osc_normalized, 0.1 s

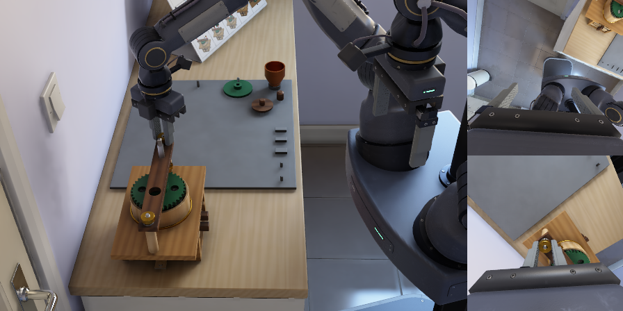R 556 -253 190, -1 -1 -100, -64 77 0, 24. L 268 220 493, 0 0 -100, 0 -100 0, 110. Base. Camera 653 864 1070, -17 -74 -65, -97 25 -4

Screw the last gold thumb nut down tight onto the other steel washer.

[0.000, 0.000, 0.000, 0.000, 0.000, 0.000, 0.28, 0.000, 0.000, 0.000, 0.000, 0.000, 0.000, -1.00, 0.000, 0.000, 0.000]
